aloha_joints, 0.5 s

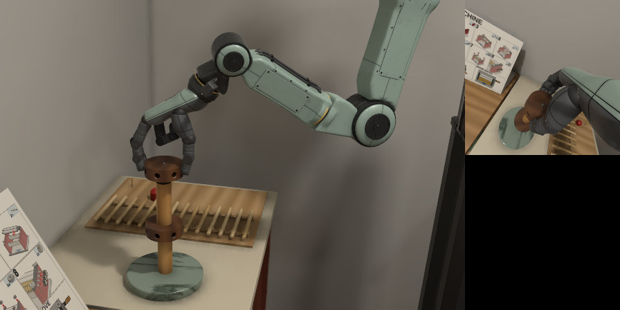R joints -25 5 117 -12 -87 30, 552 202 277, 0 13 -99, 100 -9 -1, 70, tips 19 11 149, 31 101 150, 8 99 150, -13 52 68. Torso joints 843. Camera 246 1213 712, 15 -92 -36, -98 -17 3
[-0.438, 0.089, 2.039, -0.208, -1.512, 0.518, 0.61, 0.019, 0.011, 0.149, 0.031, 0.101, 0.150, 0.008, 0.099, 0.150, -0.013, 0.052, 0.068, 0.843]

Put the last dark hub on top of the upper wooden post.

[-0.438, 0.070, 2.006, -0.209, -1.459, 0.530, 0.48, 0.020, 0.036, 0.146, 0.030, 0.089, 0.149, 0.008, 0.087, 0.148, -0.013, 0.051, 0.068, 0.843]
